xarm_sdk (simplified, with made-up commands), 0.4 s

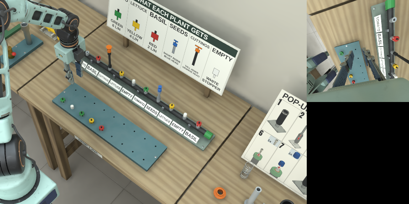R 479 213 90, 0 -1 -100, 100 1 0, 34. Base. Camera -144 -575 1290, 49 33 -81, 62 -78 6
arm.set_servo_cartesian([479.0, 212.7, 89.7, 179.9, 0.3, 90.7])
arm.set_gripper_position(211)
base.move(0.0, 0.0, 0.0)

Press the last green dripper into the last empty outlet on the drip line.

arm.set_servo_cartesian([409.9, 206.7, 73.4, 180.4, 0.5, 90.7])
base.move(-0.1, 0.0, 0.0)
